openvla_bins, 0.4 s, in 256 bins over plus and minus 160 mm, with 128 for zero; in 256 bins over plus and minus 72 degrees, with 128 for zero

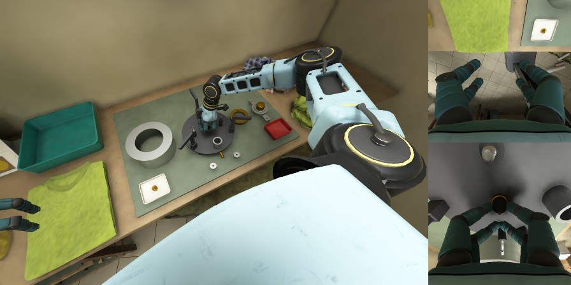R -44 -69 729, -20 58 79, 39 79 -47, 19, tips 19 -18 131, 19 17 131, -19 8 128, -19 -7 128. L -408 170 307, 2 50 87, 89 -41 22, 62, tips 19 39 131, 19 -39 131, -19 -39 131, -19 39 131. Base. Head -34 59. Camera 665, 0 -51 -86

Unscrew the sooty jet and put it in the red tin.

131 118 134 128 175 206 52 128 128 128 128 129 128 128 133 129 128 122 129 128 128 128 128 128 128 142 128 128 128 128 128 128 128 128 128 128 128 128 128 128 128 128 128
